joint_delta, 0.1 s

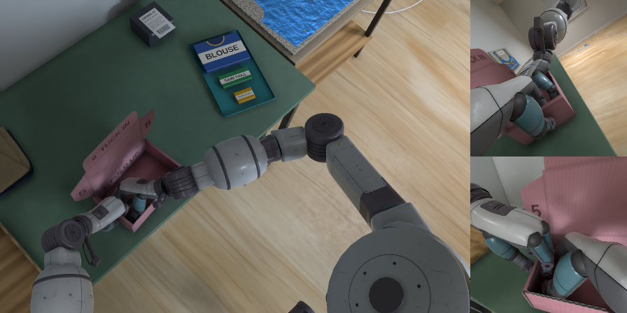R joints 87 29 -84 96 39 -40 88, 744 141 24, -8 60 -79, 99 10 -3, 16, tips 19 33 153, 23 85 155, 9 54 93. L joints 87 50 -73 88 114 -53 -63, 736 160 46, 4 -21 -98, -12 97 -21, 0, tips 23 -45 152, 25 -69 152, 9 -58 77. Torso joints 450. Base. Camera 312 320 1509, 20 -35 -91, -71 -70 11

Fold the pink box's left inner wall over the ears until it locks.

R499497501496499504501491t503506499i501495499m500500497 L484486500478503501482500t500488496i501505498m500502502 T499 B500500500
